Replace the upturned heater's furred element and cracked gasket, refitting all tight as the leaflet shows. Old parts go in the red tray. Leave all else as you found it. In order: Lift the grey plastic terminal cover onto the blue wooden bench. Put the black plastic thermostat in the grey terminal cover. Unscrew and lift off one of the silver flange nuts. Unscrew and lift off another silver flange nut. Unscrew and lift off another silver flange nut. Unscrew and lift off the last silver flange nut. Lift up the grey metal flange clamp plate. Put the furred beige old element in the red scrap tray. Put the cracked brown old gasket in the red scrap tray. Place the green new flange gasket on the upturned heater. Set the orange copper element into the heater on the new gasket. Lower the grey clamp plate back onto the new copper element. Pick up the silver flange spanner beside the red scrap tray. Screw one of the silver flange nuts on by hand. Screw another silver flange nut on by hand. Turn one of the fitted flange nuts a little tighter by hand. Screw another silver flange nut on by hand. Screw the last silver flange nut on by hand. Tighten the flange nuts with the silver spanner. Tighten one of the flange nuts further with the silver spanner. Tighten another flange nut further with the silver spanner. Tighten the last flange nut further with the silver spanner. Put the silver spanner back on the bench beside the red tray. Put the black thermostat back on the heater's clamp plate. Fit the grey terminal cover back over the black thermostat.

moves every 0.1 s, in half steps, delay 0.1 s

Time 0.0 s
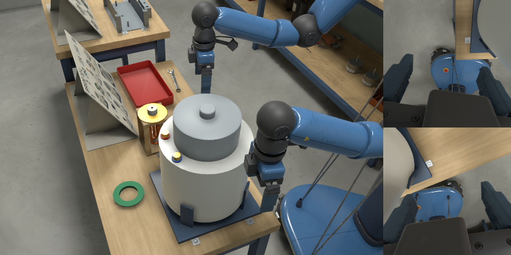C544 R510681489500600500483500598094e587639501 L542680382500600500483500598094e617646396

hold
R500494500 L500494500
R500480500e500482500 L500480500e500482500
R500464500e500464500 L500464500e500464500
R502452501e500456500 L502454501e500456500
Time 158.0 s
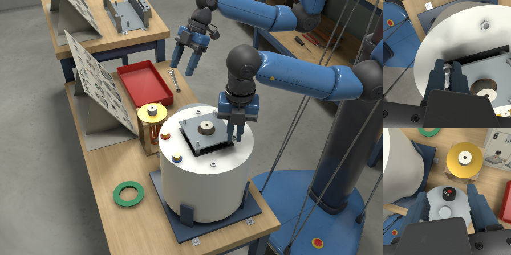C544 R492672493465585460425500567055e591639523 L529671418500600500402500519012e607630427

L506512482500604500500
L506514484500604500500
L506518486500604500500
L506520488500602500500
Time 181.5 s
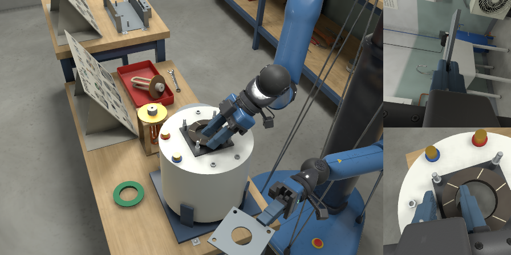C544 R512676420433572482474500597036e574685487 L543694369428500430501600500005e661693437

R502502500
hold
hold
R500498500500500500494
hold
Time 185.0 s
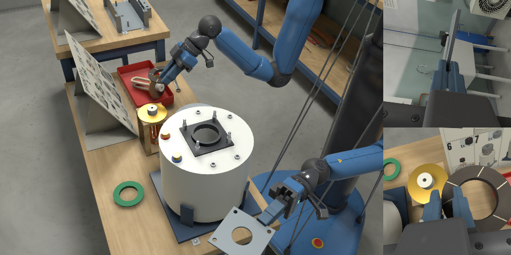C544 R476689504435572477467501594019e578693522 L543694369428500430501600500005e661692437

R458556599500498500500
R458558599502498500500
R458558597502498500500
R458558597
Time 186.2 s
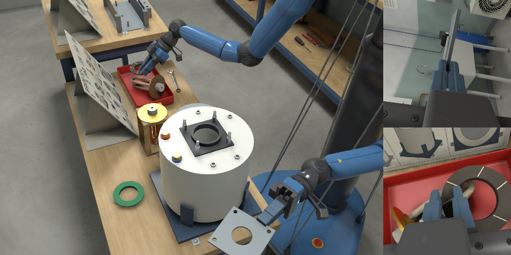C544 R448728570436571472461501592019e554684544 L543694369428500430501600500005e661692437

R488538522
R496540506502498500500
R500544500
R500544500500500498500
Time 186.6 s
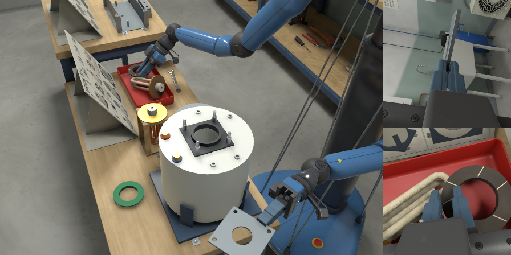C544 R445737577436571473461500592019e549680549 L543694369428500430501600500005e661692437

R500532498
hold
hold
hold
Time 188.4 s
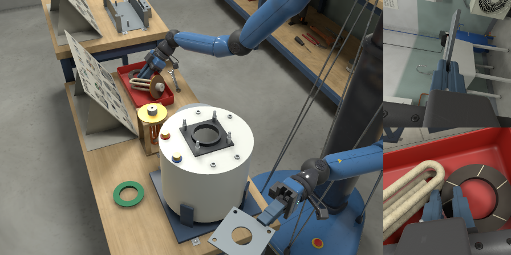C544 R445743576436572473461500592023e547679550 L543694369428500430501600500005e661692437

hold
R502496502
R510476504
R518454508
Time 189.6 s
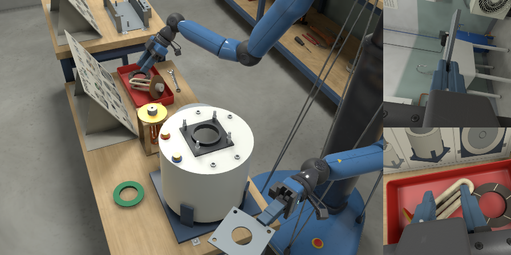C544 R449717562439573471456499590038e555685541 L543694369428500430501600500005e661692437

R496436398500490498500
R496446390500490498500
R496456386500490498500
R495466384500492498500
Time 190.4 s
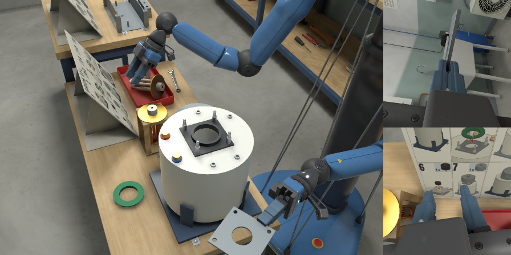C544 R447697512446576465444498583038e551686526 L543694369428500430501600500005e661692437

R495494378500490498500
R495496378500490498500
R497500378500490498500
R497504378500490500500
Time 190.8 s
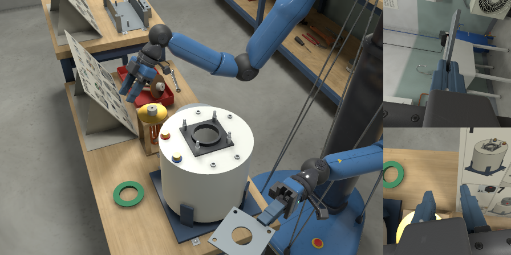C544 R446696484450578462438499579038e548684517 L543694369428500430501600500005e661692437

R497510380500488500500
R497516380500486498500
R497526384500488498500
R498538392500490500500
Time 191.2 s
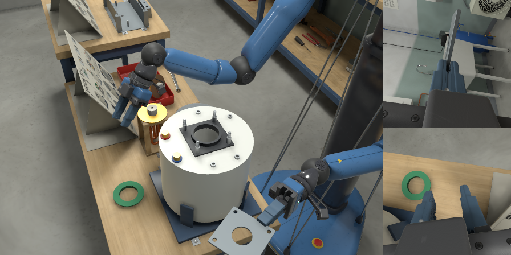C544 R445698457454578458431499573038e543680507 L543694369428500430501600500005e661692437

R498558414500490500500
R499576440500492500500
R499594468498492500500
R502606488498492500500
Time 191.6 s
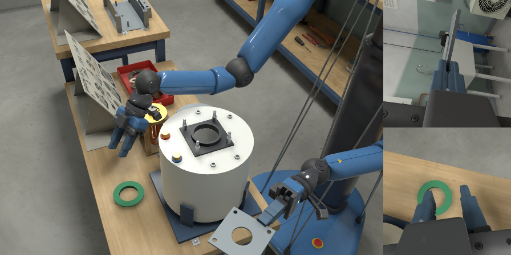C544 R445711437458579455426499568038e540676499 L543694369428500430501600500005e661692437

R502600498500494500500
R500584502
R500548504
hold
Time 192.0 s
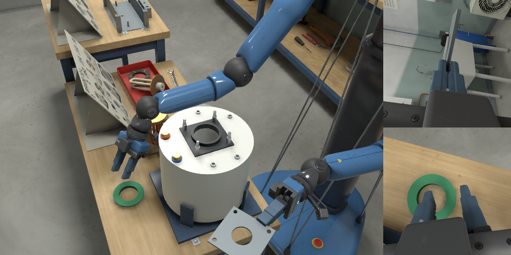C544 R445733434461579453423500564038e539675498 L543694369428500430501600500005e661692437

hold
hold
R490520490
R482542480
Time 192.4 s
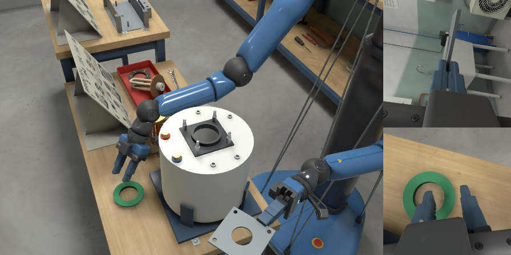C544 R445734435460579453423500564038e539675498 L543694369428500430501600500005e661692437

R488544484
R496538496
R500524502
R500508502
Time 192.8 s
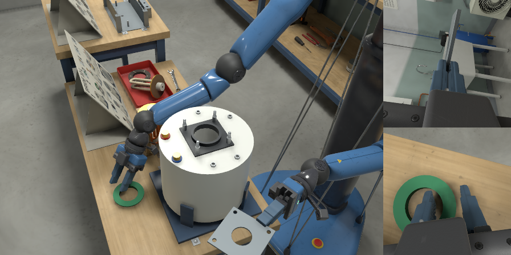C544 R442744432460579453423500564038e532668494 L543694369428500430501600500005e661692437

hold
hold
R502500502500500500494
hold
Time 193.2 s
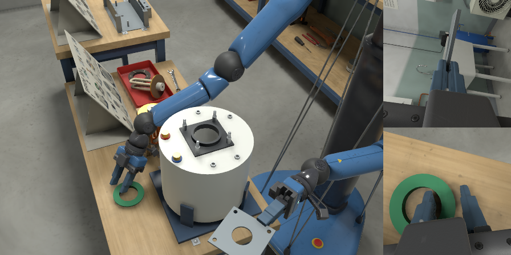C544 R442745432460579453423500564038e531667493 L543694369428500430501600500005e661692437

hold
R500498500500500500494
hold
R500498500500500500494
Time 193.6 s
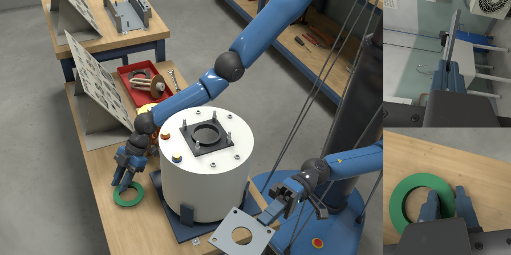C544 R442745432460579453423500564025e531667493 L543694369428500430501600500005e661692437

hold
R500500500500500500494
hold
R502500502500500500494
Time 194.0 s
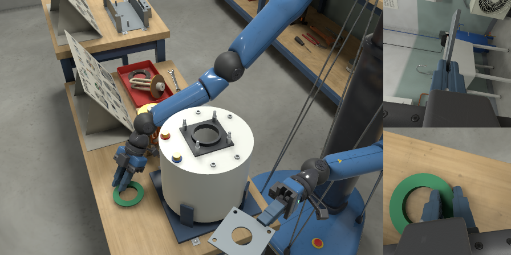C544 R442745432460579453423500564019e531667493 L543694369428500430501600500005e661692437

hold
hold
hold
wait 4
R502466500
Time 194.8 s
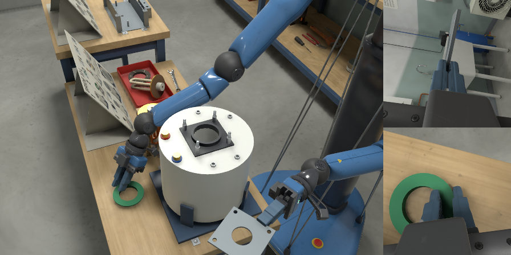C544 R442745432460579453423500564019e531667493 L543694369428500430501600500005e661692437

R506428500
R510400502500504500500
R516388502500508500500
R520380502500508500500
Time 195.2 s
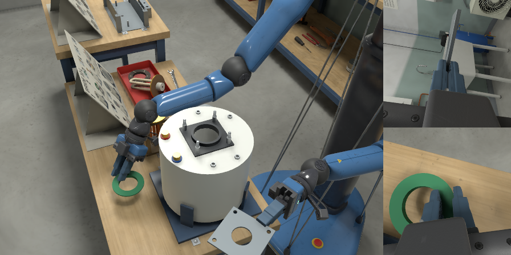C544 R444729432459579454425500566019e537673496 L543694369428500430501600500005e661693437

R520378500500508500500
R520378500500508500500
R522378502500508500500
R528378501500510500500
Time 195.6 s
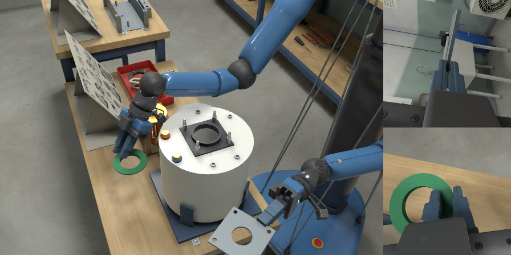C544 R449702433456579457429499571019e542676496 L543694369428500430501600500005e661692437

R536380501500510498500
R548386503500510498500
R562394505500510500500
R584418504500510500500
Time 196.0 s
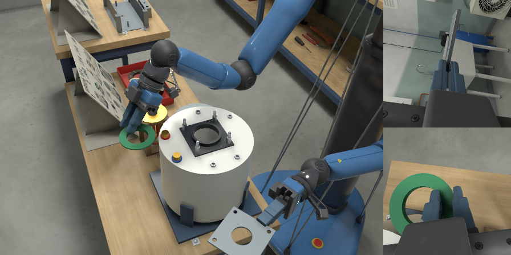C544 R458677434453579461435500576019e541675493 L543694369428500430501600500005e661692437

R602444508500510500500
R614470508500510500500
R620490507500510500500
R620498507498508500500
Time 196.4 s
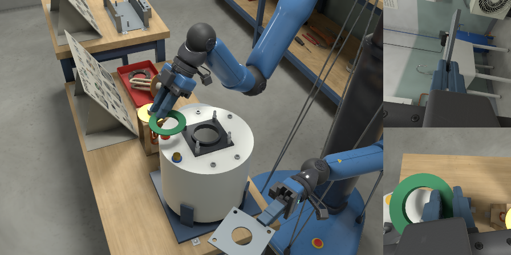C544 R481667435450579464441499581019e549679491 L543694369428500430501600500005e661692437

R616502507498506500500
R588508506500504500500
R554516505500504500500
R526530501500502498500
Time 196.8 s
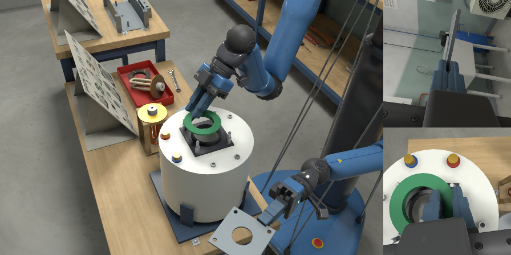C544 R503668437448578466445500584019e563685493 L543694369428500430500600500005e661692437

R508540500502500498500
R500528500
hold
hold
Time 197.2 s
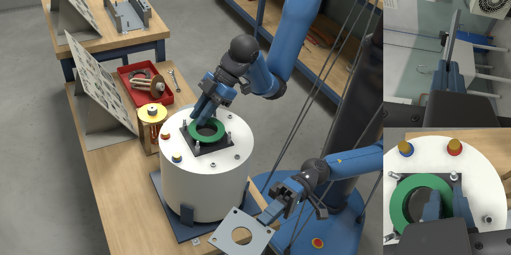C544 R505674437448579467446499584019e568688497 L543694369428500430501600500005e661692437

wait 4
R500498500
hold
hold
hold
R502502502
R502506504502500500500
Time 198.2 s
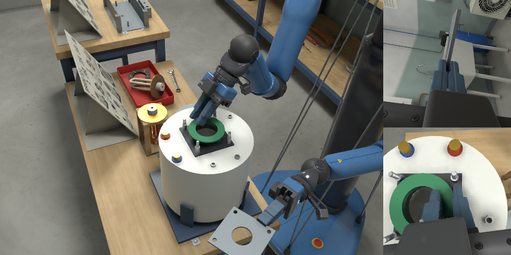C544 R505674437448579467446499584019e568688497 L543694369428500430501600500005e661692437

R500508502
R500508500
R502508500
R502508502
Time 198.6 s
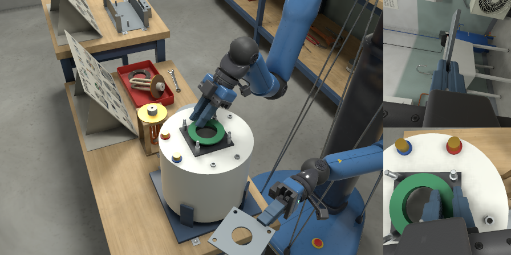C544 R505676437448579468446499584019e569688498 L543694369428500430501600500005e661692437

R502506502
hold
hold
R500500500500500500513
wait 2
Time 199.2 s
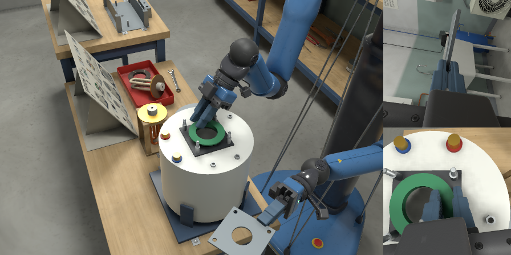C544 R505677437448579467446499584019e570689499 L543694369428500430501600500005e661692437

hold
hold
hold
R500496502
R496484504
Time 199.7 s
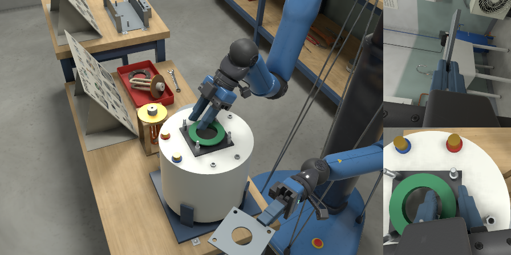C544 R505677437448579467446499584032e570689499 L543694369428500430501600500005e661692437

R488470506500498500524
R468464515498488498500
R447464525496478498500
R437474541494474498500
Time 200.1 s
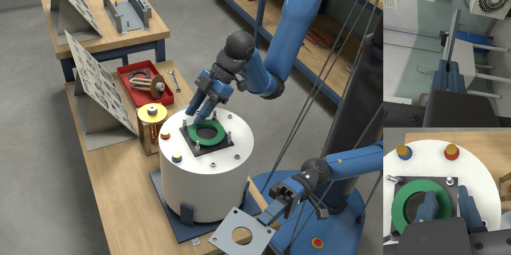C544 R501672439450579465442500582032e565687497 L543694369428500430501600500005e661692437

R435488553492472500500
R439508569490468502500
R448528581486462502500
R458540587484460504500
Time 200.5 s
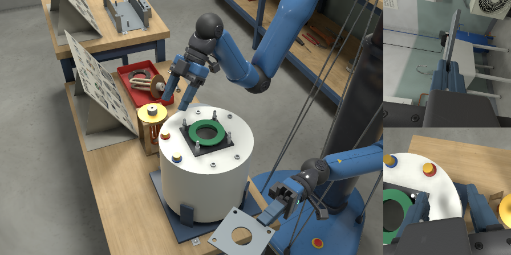C544 R487670450460577450425504566056e555686504 L543694369428500430501600500005e661692437

R464546587482460508500
R468548587482464510500
R470552589482466510500
R470552587482470512500
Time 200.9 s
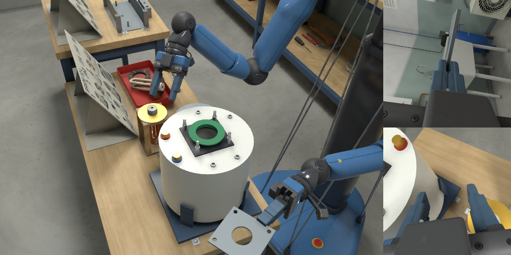C544 R478680470475567431409507540056e556688519 L543694369428500430501600500005e661692437

R472552587482472512500
R474550583482474512500
R476542573484478512500
R485526544490488508500
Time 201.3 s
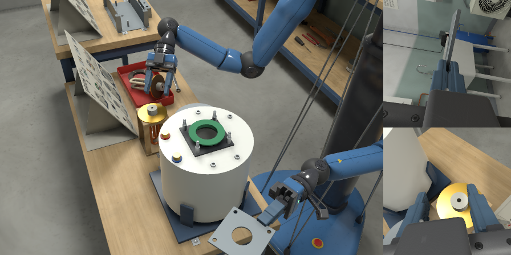C544 R471691489486554417402503518056e554687527 L543694369428500430501600500005e661692437

hold
hold
hold
hold
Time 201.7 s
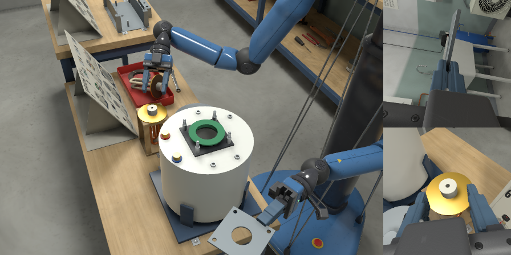C544 R469695494489550414401500512056e552686530 L543694369428500430501600500005e661692437

hold
R500500502
R500500502
hold
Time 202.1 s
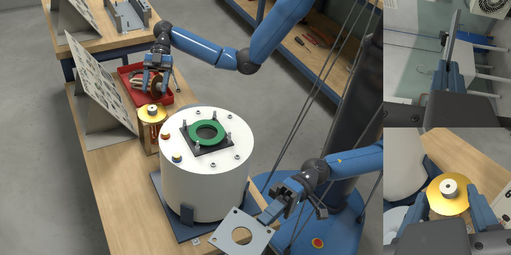C544 R469695494489550414401500513056e552686530 L543694369428500430501600500005e661692437

hold
R497520474500498500494
R495540446
R493546440
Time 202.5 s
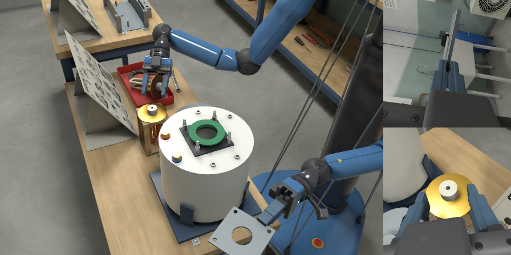C544 R469698490490550414401500512056e552686529 L543694369428500430501600500005e661692437

R493540450
R497524472
R500508492
R500500500
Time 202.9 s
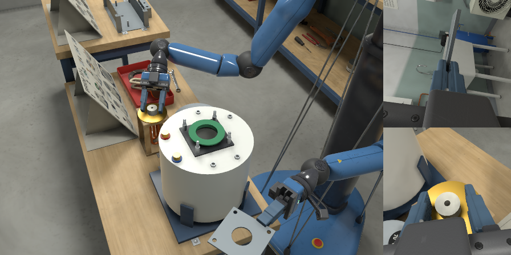C544 R468705481490550414401500512050e553686526 L543694369428500430501600500005e661692437

hold
R502498500500502500460
R502500500500500500460
R500500500500500500464
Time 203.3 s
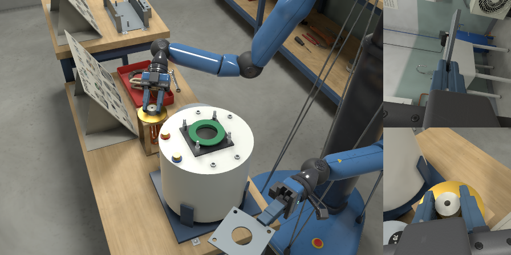C544 R468705481489550414401500512032e553687526 L543694369428500430501600500005e661692437

hold
hold
hold
R500456500
R500414500
